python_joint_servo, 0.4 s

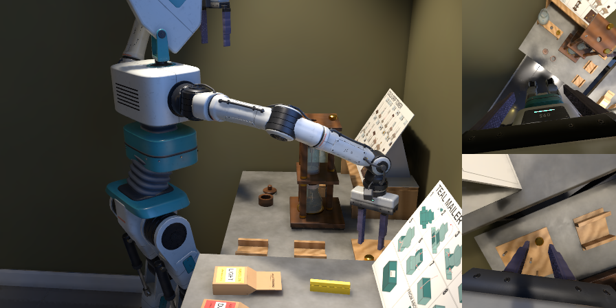R joints 85 77 -119 54 111 -62 -43, 364 -683 799, 0 0 -100, -26 97 0, 50. L joints 156 5 -104 67 -26 110 -114, 303 4 1351, 0 0 -100, 0 -100 0, 128. Torso joints 383. Base. Camera -721 -1444 1555, 56 75 -34, 79 -61 -3
right.servo_j([1.479, 1.343, -2.078, 0.935, 1.936, -1.086, -0.759])
right.gripper.move(0.050)
left.servo_j([2.724, 0.095, -1.808, 1.173, -0.457, 1.919, -1.997])
left.gripper.move(0.128)
torso.move(0.383)
base.move(0.000, 0.000, 0.000)

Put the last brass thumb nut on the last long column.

right.servo_j([1.341, 1.277, -2.064, 0.851, 2.038, -1.005, -0.811])
left.servo_j([2.725, 0.096, -1.808, 1.174, -0.457, 1.918, -1.997])
